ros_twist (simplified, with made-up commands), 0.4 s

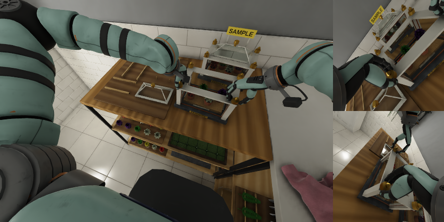R 486 -102 150, 0 -1 -100, 31 95 -1, 25, tips 11 21 104, 18 59 105, 3 58 105. L 508 117 150, -1 -1 -100, -99 17 1, 24, tips 14 -22 105, 20 -57 105, 5 -59 105. Base. Head 20 47. Camera 155 27 494, 50 23 -83, 34 -94 -6

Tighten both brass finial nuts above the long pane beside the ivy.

right_twist: {linear: {x: 0.001, y: 0.002, z: 0.001}, angular: {x: 0.01, y: -0.01, z: 1.69}}
right_gripper: {position: 0.018}
right_thumb: {thumb_x: 0.005, thumb_y: 0.003, thumb_z: 0.000}
right_index: {index_x: -0.003, index_y: -0.013, index_z: 0.000}
right_middle: {middle_x: 0.002, middle_y: -0.008, middle_z: 0.000}
left_twist: {linear: {x: 0.003, y: -0.003, z: -0.001}, angular: {x: 0.01, y: -0.01, z: 1.67}}
left_gripper: {position: 0.016}
left_thumb: {thumb_x: -0.004, thumb_y: -0.007, thumb_z: 0.000}
left_index: {index_x: 0.000, index_y: 0.010, index_z: 0.000}
left_middle: {middle_x: 0.000, middle_y: 0.014, middle_z: 0.000}
cmd_vel: {linear: {x: 0.000, y: 0.000}, angular: {z: 0.000}}
head: {pan: 0.00, tilt: 0.00}
